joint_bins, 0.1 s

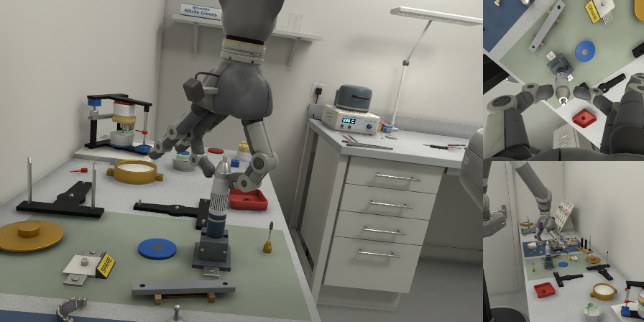R joints 33 24 32 128 -36 36 30, 482 -34 994, 5 -2 -100, 94 -33 5, 33, tips 0 -29 158, 30 121 160, 0 27 160, -30 125 157. Torso joints 852. Camera 293 502 1181, 28 -92 -26, -94 -32 13

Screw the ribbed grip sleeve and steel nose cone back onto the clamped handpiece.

137 131 137 128 123 130 91 56 128 128 128 128 128 128 128 128 128 128 128 128 128
